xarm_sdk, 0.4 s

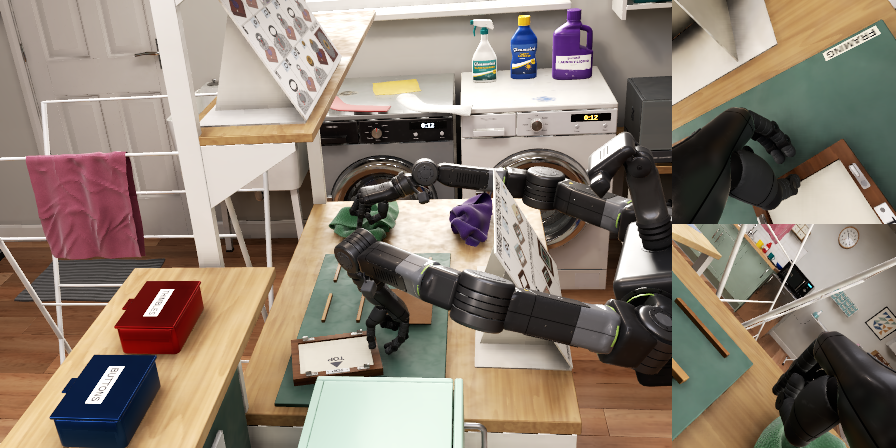R 835 -191 70, 45 14 -88, 72 52 45, 0, tips 22 44 81, 17 48 125, 6 43 75, -10 40 66, -23 39 60. L 604 258 33, 30 17 -94, 82 46 34, 19, tips 15 -30 124, 24 -64 125, 6 -64 125, -10 -40 66, -21 -40 59. Base. Camera 52 1511 975, 41 -81 -43, -91 -41 -9
right.set_servo_cartesian([835.5, -190.9, 70.2, 152.9, 7.5, 122.0])
right.set_gripper_position(0)
right.move_thumb(21.5, 43.8, 80.7)
right.move_index(17.2, 47.9, 124.6)
right.move_middle(5.7, 43.4, 74.9)
right.move_ring(-9.9, 39.9, 65.9)
right.move_little(-22.6, 38.9, 59.7)
left.set_servo_cartesian([604.4, 258.0, 33.4, 159.9, -0.2, 119.3])
left.set_gripper_position(169)
left.move_thumb(15.1, -30.1, 124.0)
left.move_index(23.8, -64.0, 125.3)
left.move_middle(6.4, -64.2, 125.2)
left.move_ring(-9.7, -40.2, 65.8)
left.move_little(-20.9, -39.6, 59.5)
base.move(0.0, 0.0, 0.0)

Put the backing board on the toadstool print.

right.set_servo_cartesian([835.5, -190.7, 70.2, 152.9, 7.5, 122.0])
right.move_thumb(21.6, 44.2, 80.7)
right.move_index(16.7, 47.6, 124.5)
right.move_middle(5.7, 43.4, 74.8)
right.move_ring(-9.7, 40.1, 66.4)
right.move_little(-22.1, 38.5, 60.0)
left.set_servo_cartesian([603.5, 257.6, 40.0, 159.9, -0.2, 119.2])
left.set_gripper_position(165)
left.move_thumb(15.0, -30.0, 123.9)
left.move_index(24.1, -63.3, 125.3)
left.move_middle(6.3, -63.4, 125.2)
left.move_ring(-9.8, -40.2, 65.4)
left.move_little(-20.7, -39.6, 59.6)
base.move(0.2, -0.1, 0.0)
